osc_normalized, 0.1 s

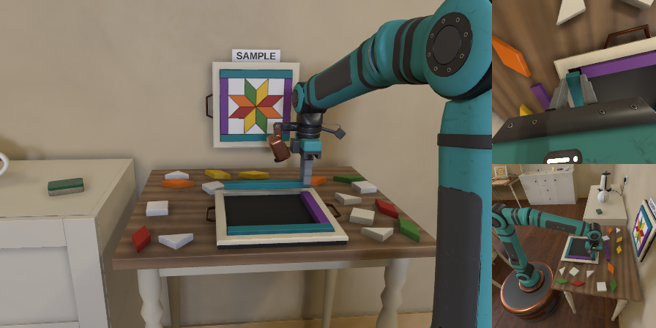R 686 -138 67, 1 0 -100, -95 33 -1, 24. Base. Camera -121 414 424, 86 -39 -31, -41 -91 1

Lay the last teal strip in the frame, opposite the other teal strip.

[0.000, 0.000, 0.000, 0.000, 0.000, 0.000, 1.00, 0.000, 0.000, 0.000]
